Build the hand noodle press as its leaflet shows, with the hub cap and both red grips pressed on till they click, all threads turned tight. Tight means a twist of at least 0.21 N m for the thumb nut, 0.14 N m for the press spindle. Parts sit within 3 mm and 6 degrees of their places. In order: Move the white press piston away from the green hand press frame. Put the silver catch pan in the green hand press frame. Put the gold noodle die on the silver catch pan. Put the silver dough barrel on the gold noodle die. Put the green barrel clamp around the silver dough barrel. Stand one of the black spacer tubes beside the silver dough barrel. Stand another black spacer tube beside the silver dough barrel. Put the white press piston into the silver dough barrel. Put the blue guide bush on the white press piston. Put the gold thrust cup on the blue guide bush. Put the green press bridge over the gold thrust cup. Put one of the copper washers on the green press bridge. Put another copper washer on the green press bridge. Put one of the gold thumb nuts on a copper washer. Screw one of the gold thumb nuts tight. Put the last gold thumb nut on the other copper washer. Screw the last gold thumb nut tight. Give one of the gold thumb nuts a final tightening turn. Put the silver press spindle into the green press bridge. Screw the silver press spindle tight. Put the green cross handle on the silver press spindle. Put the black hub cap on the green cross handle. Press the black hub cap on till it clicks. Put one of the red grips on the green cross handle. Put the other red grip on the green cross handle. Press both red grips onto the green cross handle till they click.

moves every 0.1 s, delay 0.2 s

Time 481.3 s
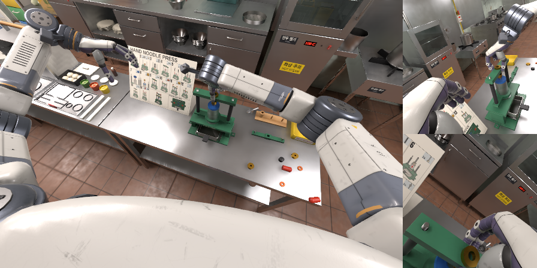C558 R516623374501600501536499593028t514525624i524568625m507568625r489542556l478542551e577579305 L428593374539590479415526454090t515506624i520401625m504401625r488401621l472401605e382576297 E509558

R499501501
hold
R498501500
R499501499
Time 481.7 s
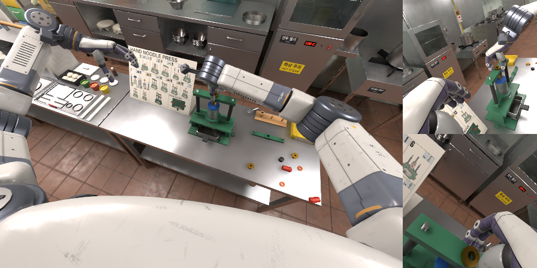C558 R515623374501600500536499593028t514525624i524568625m507568625r489542556l478542551e577579306 L428593374539590479415526454090t515506624i520401625m504401625r488401621l472401605e382576298 E509558

R499501498
hold
R500500499
hold
